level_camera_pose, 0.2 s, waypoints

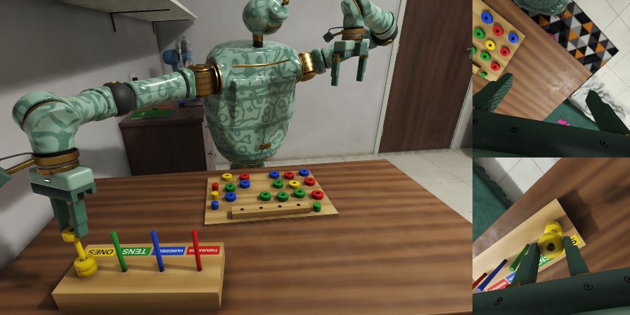R -329 317 403, -3 99 -13, -92 2 40, 35. L 362 151 904, 1 100 0, 87 0 49, 110. Camera 477, -2 42 91, 100 5 0
R418579351497599487408502540035 L591538476501600500587500549110

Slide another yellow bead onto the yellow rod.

R418583351497599487408502540001
